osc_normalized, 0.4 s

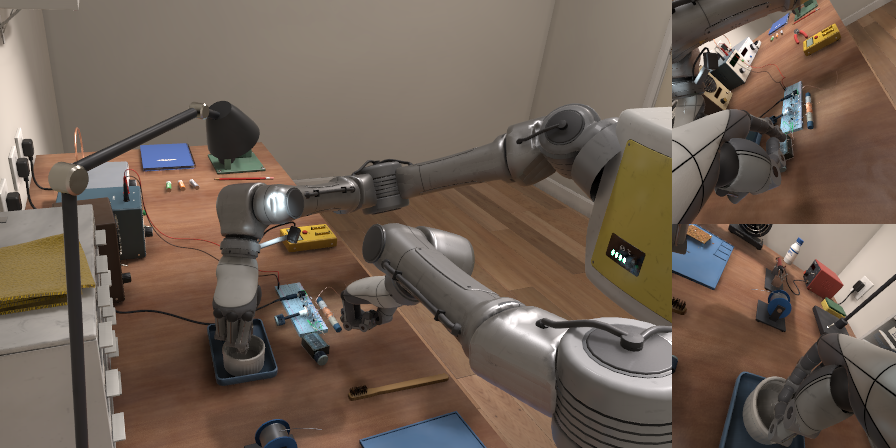R 660 -271 41, 0 0 -100, 39 92 0, 0, tips 18 43 122, 19 58 124, 7 48 72, -11 45 65. L 475 -180 80, 0 0 -100, -42 91 0, 0, tips 27 -85 102, 31 -118 131, 6 -43 69, -11 -40 63. Camera 831 473 652, -36 -82 -44, -93 37 7

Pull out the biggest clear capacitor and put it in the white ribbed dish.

[0.000, 0.000, 0.000, 0.000, 0.000, 0.000, 0.91, -0.007, -0.051, 0.001, -0.006, 0.052, 0.001, 0.000, 0.000, 0.038, 0.000, -0.005, 0.035, 0.000, 0.000, 0.000, 0.000, 0.000, 0.000, 1.00, 0.000, 0.000, 0.000, 0.000, 0.000, 0.000, 0.000, 0.000, 0.000, 0.000, 0.000, 0.000]
